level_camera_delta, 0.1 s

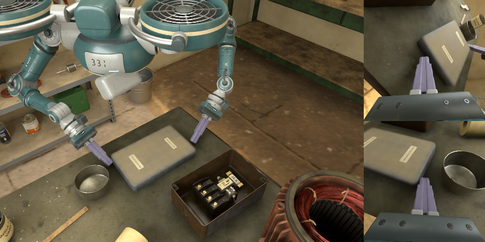R -247 747 604, 69 57 -45, -57 5 -82, 0. L 46 744 707, -50 59 -63, -77 -63 2, 0. Camera 766, 0 68 73, 100 0 0

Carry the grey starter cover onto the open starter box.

R504501494500500499500 L498501499500500500503
